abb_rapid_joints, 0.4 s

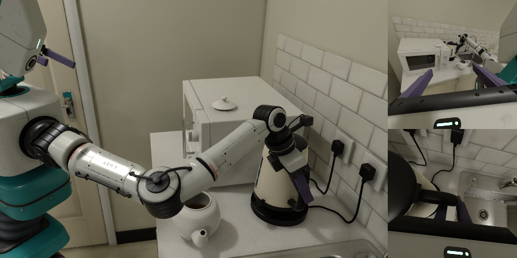R joints 23 84 0 72 -118 86 23, 420 -755 151, 29 -37 -88, -70 -71 7, 23. L joints 70 44 -1 136 -66 82 40, 275 74 423, 25 -91 -32, -89 -35 30, 128. Torso joints 393. Camera -275 -890 671, 73 53 -45, 58 -81 -1
T_ROB_R: MoveAbsJ [23.1,83.7,-0.4,72.4,-118.1,86.0,23.1], vmax, fine, tool0;
T_ROB_R: g_MoveTo 22.9;
T_ROB_L: MoveAbsJ [69.8,44.0,-1.5,136.0,-65.5,81.7,39.9], vmax, fine, tool0;
T_ROB_L: g_MoveTo 128.0;
Set_torso [393.0];

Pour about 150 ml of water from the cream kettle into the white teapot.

T_ROB_R: MoveAbsJ [15.4,84.3,8.3,72.3,-115.6,85.1,23.2], vmax, fine, tool0;
T_ROB_R: g_MoveTo 0.0;
T_ROB_L: MoveAbsJ [69.4,44.2,-0.8,136.2,-65.2,81.8,39.9], vmax, fine, tool0;
